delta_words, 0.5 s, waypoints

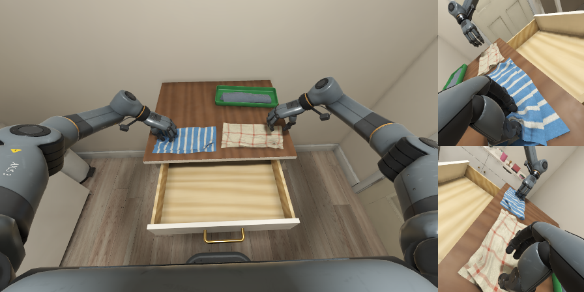R 256 568 510, -4 100 2, -99 -4 11, 36, tips 17 20 123, 26 73 124, 6 73 124, -15 73 121. L -235 620 493, 2 100 0, -100 2 -2, 17, tips 17 -30 123, 25 -63 124, 6 -63 124, -14 -63 121. Base. Head -2 54. Camera 1440, 0 81 59, 100 0 0

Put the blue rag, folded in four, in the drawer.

R away 1 close 1t500500500i500501500m500500500r500499500 L left 7 open 16t500508500i501492500m500492500r500492500 B500500500 E499500
